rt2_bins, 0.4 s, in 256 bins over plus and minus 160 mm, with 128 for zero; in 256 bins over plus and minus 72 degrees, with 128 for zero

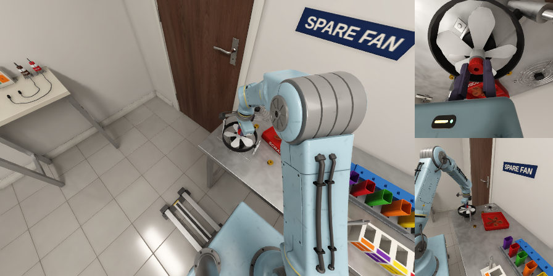R 413 406 107, 0 1 -100, 59 81 0, 25. Camera -8 232 661, 42 38 -83, 67 -74 0

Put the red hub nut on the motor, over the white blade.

0 128 130 127 128 128 140 114
